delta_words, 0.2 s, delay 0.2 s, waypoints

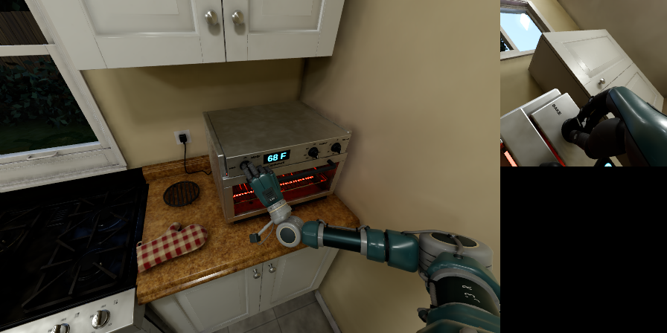R -2 377 476, -34 1 94, -37 -92 -13, 7, tips 22 39 124, 23 67 125, 5 54 121, -10 41 57, -22 41 52. Base. Head -14 37. Camera 1616, 0 61 79, 100 0 0

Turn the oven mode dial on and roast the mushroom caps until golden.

R left 2 away 2 tipaway 4 tipright 12 close 6t499534481i498481494m500495498r500501499l500500500 B500500500
